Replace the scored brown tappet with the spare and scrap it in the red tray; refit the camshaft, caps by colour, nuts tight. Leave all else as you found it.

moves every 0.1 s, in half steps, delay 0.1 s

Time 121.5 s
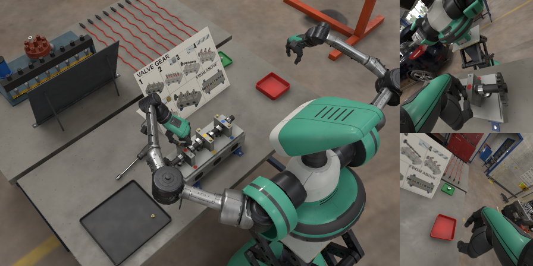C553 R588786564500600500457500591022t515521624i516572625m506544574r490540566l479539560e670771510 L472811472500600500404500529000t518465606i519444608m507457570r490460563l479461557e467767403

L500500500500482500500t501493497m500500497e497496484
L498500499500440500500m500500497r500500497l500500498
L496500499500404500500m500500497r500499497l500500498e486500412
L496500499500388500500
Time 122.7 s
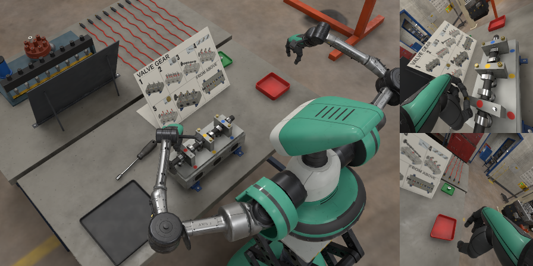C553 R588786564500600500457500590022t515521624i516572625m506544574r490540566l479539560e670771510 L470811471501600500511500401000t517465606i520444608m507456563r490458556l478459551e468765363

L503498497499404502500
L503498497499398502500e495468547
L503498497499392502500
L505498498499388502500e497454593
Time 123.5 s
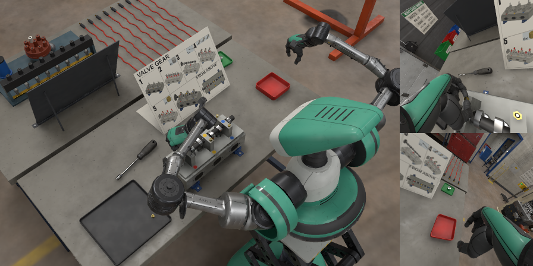C553 R588786564500600500457500590022t515521624i516572625m506544574r490540566l479539560e670771510 L471810471501600501599499513000t517465606i520444608m507456563r490458556l478459551e469752393

L506500502497386501500e547440597
L506500502497386501500t501496499i500504498e549452587
L504498501497388501500t500499500i500501500e541474573
L504498501497408501500t500501500i500499500e532484551
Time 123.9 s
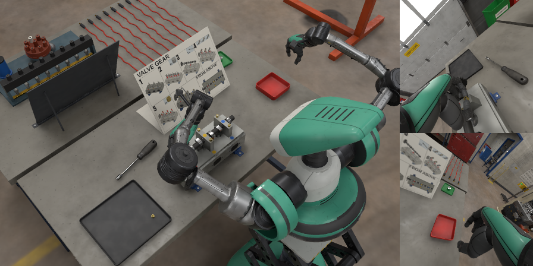C553 R588786564500600500457500591022t515521624i516572625m506544574r490540566l479539560e670771510 L472811471500600501557500582000t517465606i520444608m507456563r490458556l478459551e478742411

L502498501498452499500t500502500i500498500
L500498500500508500500t500503500i500498500
L499500497500564500500t500503500i500498500e497482473
L497498497500600500500t500503500i500496500
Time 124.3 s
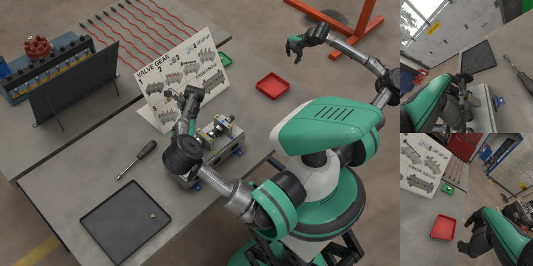C553 R588786565500600500457500590022t515521624i516572625m506544574r490540566l479539560e670771510 L472811471500600500557500582004t517468606i520441608m507456563r490458556l478459551e480740411

L497498497500612500500t500501500m500500502r500501501l500500501
L498498499500612500500i499497499m500501506r500503503
L497498501501612498500i498499500m500500506r500501506l500502505
L497498501501614498500m500500506r500500505l500501504
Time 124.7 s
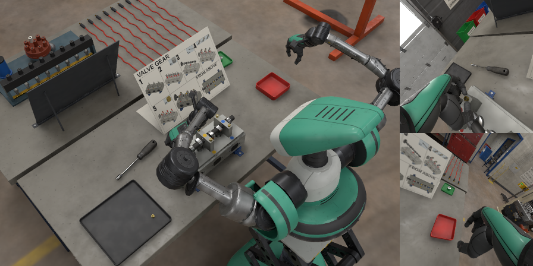C553 R588786564500600500457500590022t515521624i516572625m506544574r490540566l479539560e670771510 L472810471500600500597500524007t517469606i519437608m507456567r490460558l478459552e476739400

L497500501502614501500m500500505r500500504
L498500499502612501500t500501501m500500504l501500502
L498498499503612499500r500500502
L497498501503610499500r500500502l501500502
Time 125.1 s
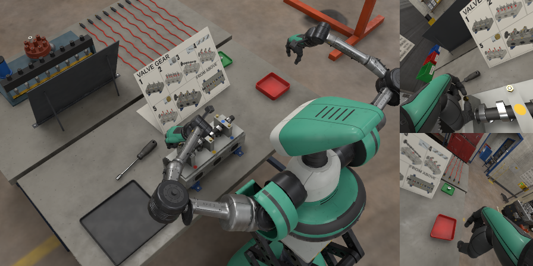C553 R588786564500600500457500590022t515521624i516572625m506544574r490540566l479539560e670771510 L471810471500600499576500435007t517469606i518437608m507456573r490460564l479461557e470750372

L497500503503602499500r500500502l500500502
L497500503503594499500r500500502
L499500504503592499500
L499498502501590498500m499500501e492534499
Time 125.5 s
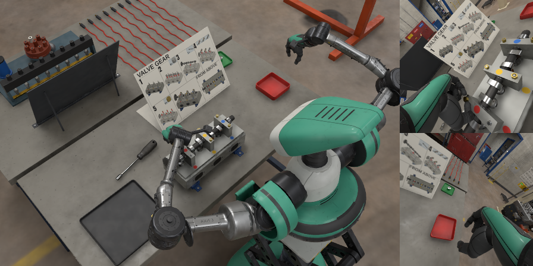C553 R588786564500600500457500590022t515521624i516572625m506544574r490540566l479539560e670771510 L471810471499600499513499401008t517469607i518437608m507456574r490460566l478461559e469759363

L497498501501592498500e487536519
L499502502501598496500
L501502503500602496500
L501498503499608497500
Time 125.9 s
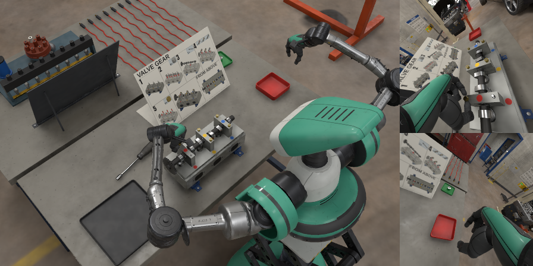C553 R588786564500600500457500590022t515521624i516572625m506544574r490540566l479539560e670771510 L471811472499600500445499416008t517469607i518437608m506456574r490460566l478461559e466764371

L504498501499612497500t500495500i500505500
L506500502499614497500e496504601
L506500502499614497500i500506500
L504500500499612497500t500499500i501506500e512496605
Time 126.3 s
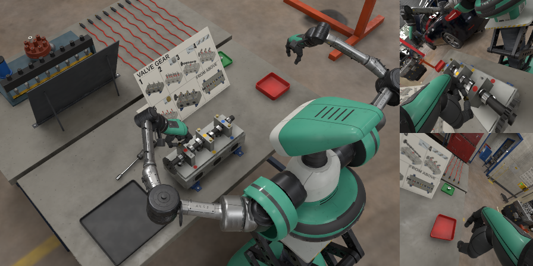C553 R588786564500600500457500591022t515521624i516572625m506544574r490540566l479539560e670772510 L471811472499600501401499485001t517465607i518441609m506456574r490460566l478461559e465766391

L504500500498596499500t500503499i501506499
L503498499498554499500t500501499i500502498
Lt501496497i501504496m500500498r500499498l501500499
Lt501492496i501506495m500500497r500500497l501500497
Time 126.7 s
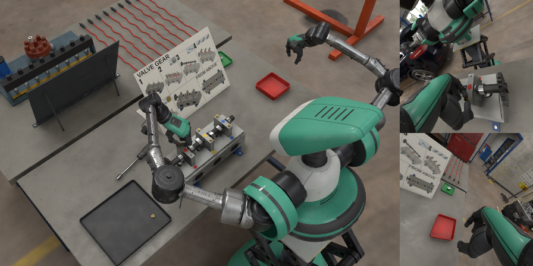C553 R588786565500600500457500590022t515521624i516572625m506544574r490540566l479539560e670772510 L472811472500600501404500529001t518466606i519444608m506456574r490460566l478461559e467765402

Lr500500497
L500500500497482501500i502508496m500500497r500500497l501500497
L498500499499440502500m500500497r500500497e490496453
L496498499500404500500m500500497r500500497l500500498
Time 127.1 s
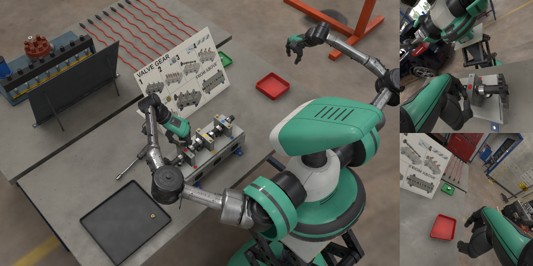C553 R588786565500600500457500590022t515521624i516572625m506544574r490540566l479539560e670771510 L472811472499600500400499510000t518465605i520444608m506456570r490460562l479460555e466765398

L495498496500388500500m500500497r500500497l500500498
L497498497500386500500e496500390
L496498499502386501500m501500497r500499497l500499498
L497498497503388499500
